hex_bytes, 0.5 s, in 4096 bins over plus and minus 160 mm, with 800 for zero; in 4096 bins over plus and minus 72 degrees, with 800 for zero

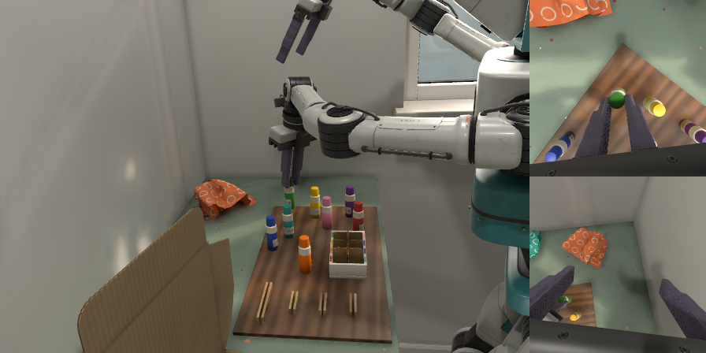R 62 190 1373, -45 87 21, 44 0 90, 128. L 33 499 1197, -12 98 16, 81 0 59, 21. Base. Camera 631, -3 37 93, 100 7 0

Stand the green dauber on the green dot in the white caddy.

8008008008008008000003E57F8537800800800DC4800800800
